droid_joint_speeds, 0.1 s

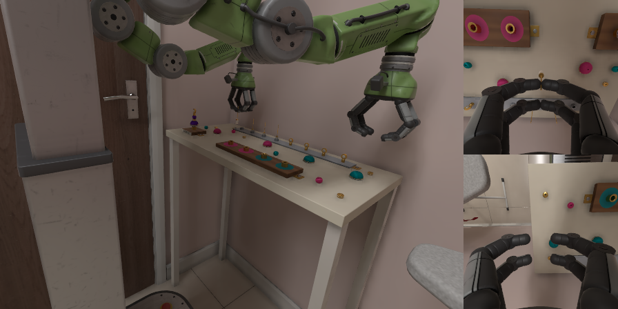R joints 21 -23 86 47 126 140 16, 456 -338 135, 0 0 -100, 0 100 0, 28, tips 18 -22 131, 18 22 130, -18 22 130, -18 -22 130. L joints -6 -13 61 66 119 149 34, 489 159 112, 1 0 -100, 1 100 0, 0, tips 18 8 130, 18 -7 131, -18 -7 130, -18 7 130. Torso joints 819. Base. Camera -159 -523 257, 63 70 -32, 76 -65 7

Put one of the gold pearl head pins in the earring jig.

[0.00, 0.01, 0.00, 0.00, 0.00, 0.00, 0.00, 0.78, 0.000, 0.000, 0.000, 0.000, 0.000, 0.000, 0.000, 0.000, 0.000, 0.000, 0.000, 0.000, -0.44, -0.62, 0.19, 0.51, -0.19, 0.22, 0.25, 1.00, 0.000, 0.000, 0.000, 0.000, 0.000, 0.000, 0.000, 0.000, 0.000, 0.000, 0.000, 0.000, 0.000, 0.000, 0.000, 0.00]
